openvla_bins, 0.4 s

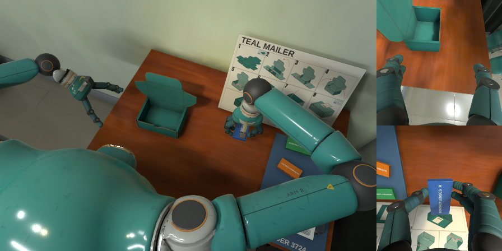R 182 24 855, 1 47 88, -96 -23 14, 43, tips 0 -28 145, 12 33 146, -12 31 146. L -290 -71 921, 68 52 51, -31 84 -45, 126, tips 0 78 144, 12 -77 145, -12 -76 145. Base. Camera 1644, -1 -46 -89

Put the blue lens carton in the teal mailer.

67 98 145 124 128 131 57 128 128 128 128 128 128 128 128 128 128 128 128 128 128 128 255 128 128 128 128 128 128 128 128 128 128 128 128
